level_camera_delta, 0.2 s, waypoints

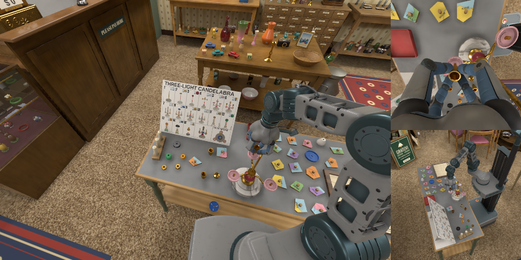R 262 605 406, 0 100 0, -87 0 -50, 19, tips 0 -22 156, 18 0 156, 0 16 157, -19 0 157. Base. Head 8 50. Camera 787, 0 77 64, 100 0 0

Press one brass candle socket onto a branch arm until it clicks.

R500514500500500500485t500528483i462499471m499461470r541499468 B500500500 E499500
